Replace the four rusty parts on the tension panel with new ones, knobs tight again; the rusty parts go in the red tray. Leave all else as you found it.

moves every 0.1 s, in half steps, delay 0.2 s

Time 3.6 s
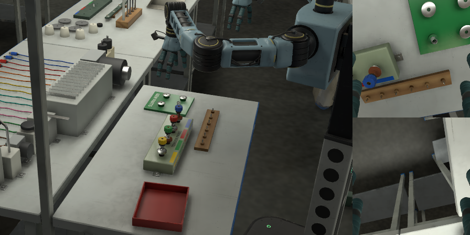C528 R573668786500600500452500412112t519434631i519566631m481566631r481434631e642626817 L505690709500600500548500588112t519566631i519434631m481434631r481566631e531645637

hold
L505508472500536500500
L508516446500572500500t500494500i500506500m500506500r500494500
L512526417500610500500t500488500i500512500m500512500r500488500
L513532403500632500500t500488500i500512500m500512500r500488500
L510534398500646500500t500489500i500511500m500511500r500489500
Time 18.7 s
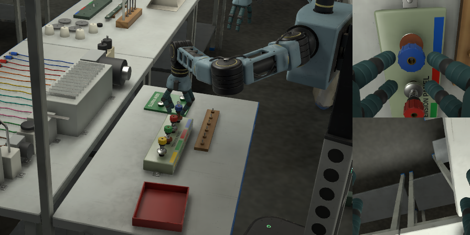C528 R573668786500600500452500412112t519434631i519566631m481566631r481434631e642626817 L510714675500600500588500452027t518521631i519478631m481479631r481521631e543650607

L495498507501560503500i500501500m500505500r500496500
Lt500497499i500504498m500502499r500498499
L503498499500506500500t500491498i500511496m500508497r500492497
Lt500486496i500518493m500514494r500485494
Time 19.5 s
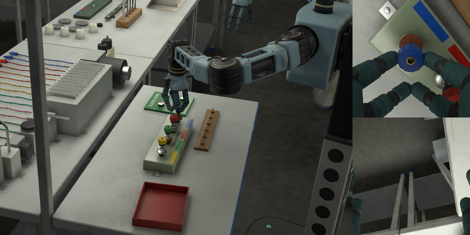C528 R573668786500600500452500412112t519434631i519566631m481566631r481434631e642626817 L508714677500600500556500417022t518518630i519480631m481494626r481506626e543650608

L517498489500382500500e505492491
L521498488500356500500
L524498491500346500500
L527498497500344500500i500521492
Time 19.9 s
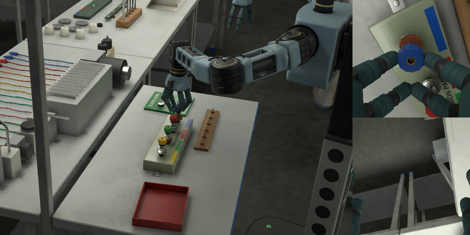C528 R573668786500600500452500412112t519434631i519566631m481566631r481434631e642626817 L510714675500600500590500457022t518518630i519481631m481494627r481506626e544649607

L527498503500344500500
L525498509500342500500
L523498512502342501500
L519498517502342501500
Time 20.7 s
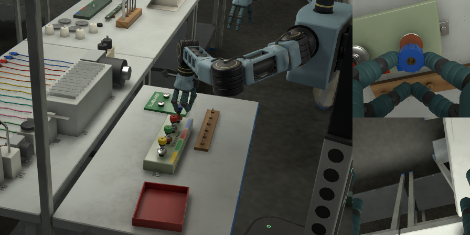C528 R573668786500600500452500412112t519434631i519566631m481566631r481434631e642626817 L517713678500600500523500597022t518519631i519481631m481494627r481506626e544651607

L494498523500342500500
L489498519500344500500
L484498516500344500500
L481498512500344500500
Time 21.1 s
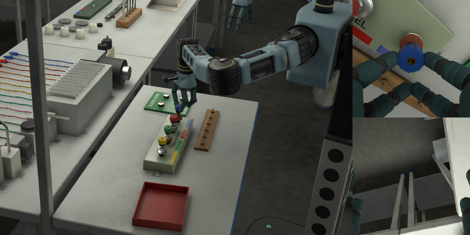C528 R573668786500600500452500412112t519434631i519566631m481566631r481434631e642626817 L516713682500600500437500578022t518518630i519481631m481494627r481506626e542652610

L478498507499342502500e490502516
L478498501499342502500
L478498497499342502500
L480498491500344500500
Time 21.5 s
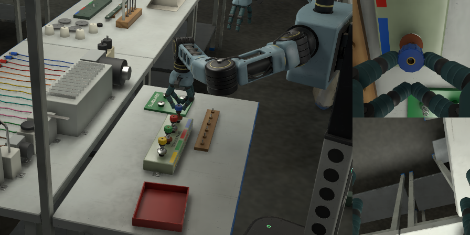C528 R573668786500600500452500412112t519434631i519566631m481566631r481434631e642626817 L512713684500600500400500500022t518518630i519481631m481494627r481506626e540653613

L482498485500344500500
L485498482500344500500
L488498479500344500500
L493498477500344500500
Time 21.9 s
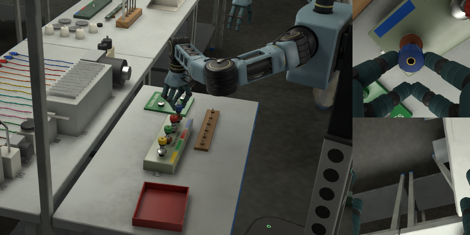C528 R573668786500600500452500412112t519434631i519566631m481566631r481434631e642626817 L508713682500600500438500422022t518518630i519481631m481494627r481506626e540654613

L499498478500370500500t500493498i500511497m500503499r500497499e506492487
L503498486499416502500t499500500i500501500m500501500r500501500e505496491
L503498499499488502500t500502500i500498500m500498500r500502500e500498500
L502498511500562500500t500504500i500496500m500496500r500504500
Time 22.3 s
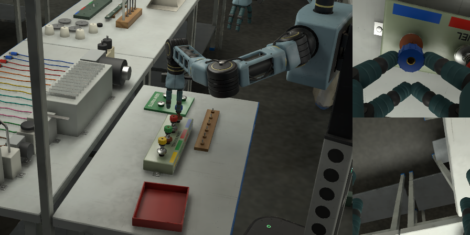C528 R573668786500600500452500412112t519434631i519566631m481566631r481434631e642626817 L508713679500600500508500400023t518519631i519480631m481494627r481507627e542654610

L504500518500616500500t501505500i500495500m500489502r500509502
L509500522500644500500t501505500m500487503r500512503
L514498520500654500500t501502500i500499499m500488503r500512503
L519498517500656500500m500491502r500509502e492494510
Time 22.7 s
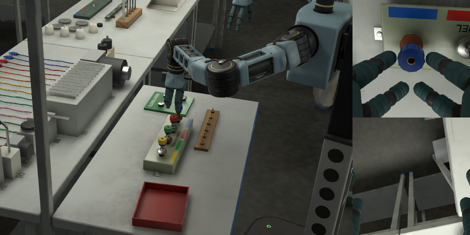C528 R573668786500600500452500412112t519434631i519566631m481566631r481434631e642626817 L508713681500600500461500408033t518524631i519475631m481486629r481514628e541654612

L523498514500656500500t500499500
L525498509499656502500m500496501r500504501
L526498505499656502500
L526498498500658500500i500500501
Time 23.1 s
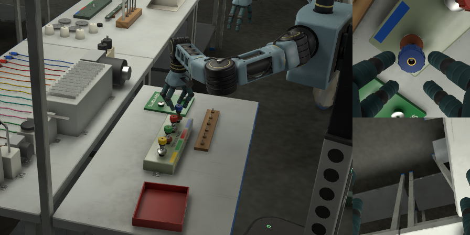C528 R573668786500600500452500412112t519434631i519566631m481566631r481434631e642626817 L510713684500600500408500462033t519525631i519476631m481478630r481522630e540653613

L526500492500658500500
L524500487500656500500
L521500482500656500500
L515498480500656500500
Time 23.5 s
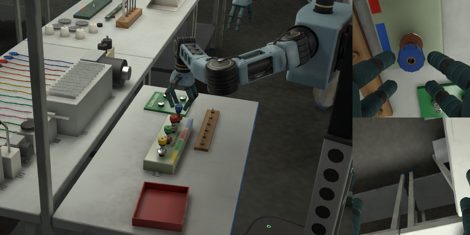C528 R573668786500600500452500412112t519434631i519566631m481566631r481434631e642626817 L515713683500600500419500558033t519524631i519476631m481476631r481524631e541653611

L512498477500656500500e510488482
L507498475500656500500e510486482
L500498475500656500500e510486482
L494498475500658500500
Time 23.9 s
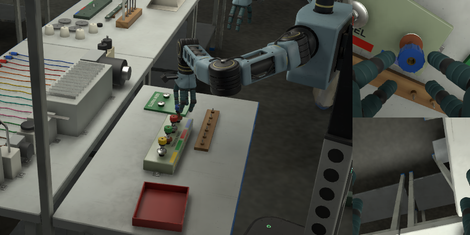C528 R573668786500600500452500412112t519434631i519566631m481566631r481434631e642626817 L517713680500600500494500600033t519524631i519476631m481476631r481524631e543651608

L489500477500656500500
L486500480500656500500
L484500486500656500500
L480498491500658500500
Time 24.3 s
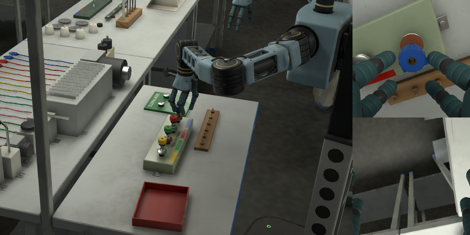C528 R573668786500600500452500412112t519434631i519566631m481566631r481434631e642626817 L515713676500600500574500567033t519524631i519476631m481476631r481524631e545650605

L478498497499658502500
L477498500499658502500
L479498505499656502500t500496500i500506499m500505500r500496500e488496515
L482498510500656500500
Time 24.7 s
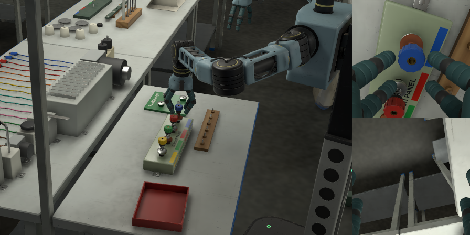C528 R573668786500600500452500412112t519434631i519566631m481566631r481434631e642626817 L511713675500600500599500483033t519524631i519476631m481476631r481524631e544650606

L487500512500630500500t500496500r500496500
L493500508500582500500t500496500i500502500m500505500r500496500
Lt500501500i500499500m500505500r500496500
Lt500501500r500496500
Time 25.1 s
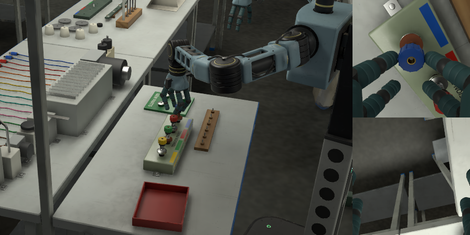C528 R573668786500600500452500412112t519434631i519566631m481566631r481434631e642626817 L508713677500600500560500420025t519521631i519479631m481481631r481520631e543650608

Lt500499500i500502500m500501500r500499500
Lt500493498i500510497m500507497r500493497
L503498499500494500500t500488496i500517494m500513494r500487494
L506498494500454500500t500487495i500521492m500517492r500483493
L512498491500410500500r500488495
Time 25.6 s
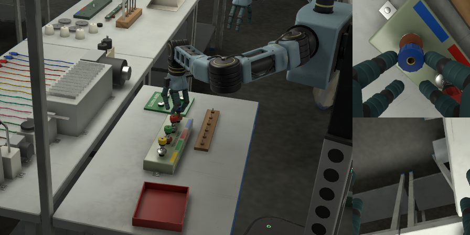C528 R573668786500600500452500412112t519434631i519566631m481566631r481434631e642626817 L508713677500600500556500417024t519520631i519480631m481487630r481515630e542650608

L517498489500376500500t500487496m500508497
L522498491500360500500
L523498493500356500500
L524498498500354500500
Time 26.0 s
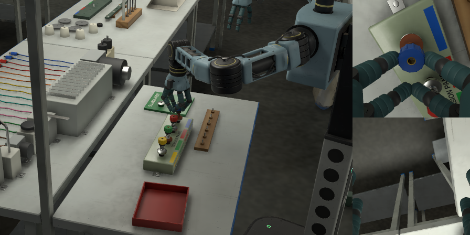C528 R573668786500600500452500412112t519434631i519566631m481566631r481434631e642626817 L510713675500600500589500454022t519519630i519481631m481495627r481507626e544650606

L524498504500354500500e501494496
L523498508500354500500e501498498
L521498512500354500500e496500505
L518498515500354500500e495506507
